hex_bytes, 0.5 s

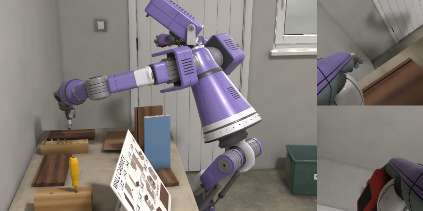R 25 400 2497, -7 34 94, -99 -16 -1, 33, tips 1 21 122, 24 66 125, 7 74 126, -14 66 121. L -440 728 2048, 0 100 3, 9 3 -100, 96, tips 14 36 107, 21 -131 107, 4 -130 109, -13 -128 106. Base. Camera 791, 0 29 96, 100 1 0

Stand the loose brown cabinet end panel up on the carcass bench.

800800800800800800CFB80080080080080080080080080080080080080C80791680080080000080E7B583F7FC882861803869852805863858800800800
